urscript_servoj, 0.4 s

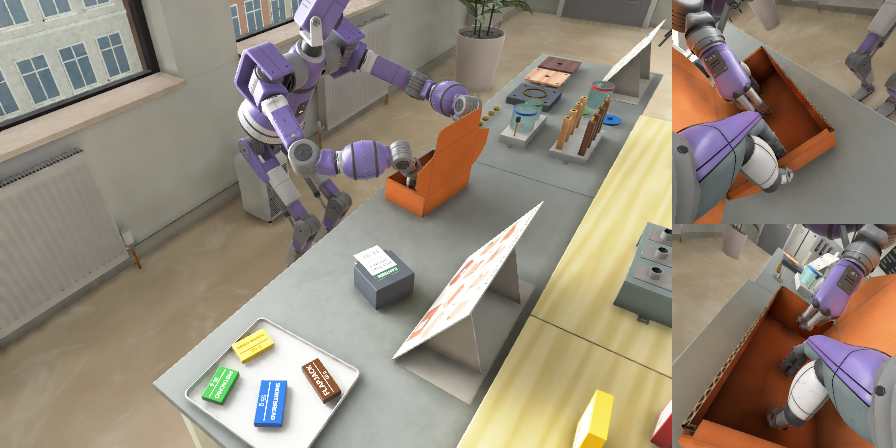R joints 90 23 -60 75 79 -65 -39, 580 -12 17, 1 0 -100, 23 97 1, 59, tips 15 11 124, 24 85 125, 6 85 125, -10 40 64. L joints 97 26 -55 65 75 -91 -65, 597 158 49, 3 33 -94, 8 94 33, 6, tips 13 -34 123, 17 -54 124, 5 -56 124, -11 -43 57. Torso joints 324. Base. Camera 1230 -1148 925, -53 58 -62, 76 65 -3
servoj([1.5772, 0.4069, -1.0540, 1.3085, 1.3798, -1.1277, -0.6781]) # right
rq_move(99) # right
set_thumb([0.015, 0.011, 0.124]) # right
set_index([0.024, 0.085, 0.125]) # right
set_middle([0.006, 0.085, 0.125]) # right
set_ring([-0.010, 0.040, 0.064]) # right
servoj([1.6985, 0.4540, -0.9594, 1.1275, 1.3124, -1.5946, -1.1316]) # left
rq_move(240) # left
set_thumb([0.013, -0.034, 0.123]) # left
set_index([0.017, -0.054, 0.124]) # left
set_middle([0.005, -0.056, 0.124]) # left
set_ring([-0.011, -0.043, 0.057]) # left
set_torso([0.324])
set_base([0.000, 0.000, 0.0000])

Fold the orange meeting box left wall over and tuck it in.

servoj([1.5672, 0.4041, -1.0575, 1.2927, 1.3813, -1.1235, -0.6917]) # right
rq_move(89) # right
set_thumb([0.015, 0.008, 0.124]) # right
set_index([0.024, 0.086, 0.125]) # right
set_middle([0.006, 0.086, 0.125]) # right
set_ring([-0.010, 0.040, 0.065]) # right
servoj([1.7117, 0.4225, -1.0025, 1.1123, 1.2553, -1.5970, -1.1088]) # left
rq_move(255) # left
set_thumb([0.021, -0.075, 0.101]) # left
set_index([0.019, -0.036, 0.116]) # left
set_middle([0.005, -0.039, 0.116]) # left
set_ring([-0.011, -0.044, 0.056]) # left
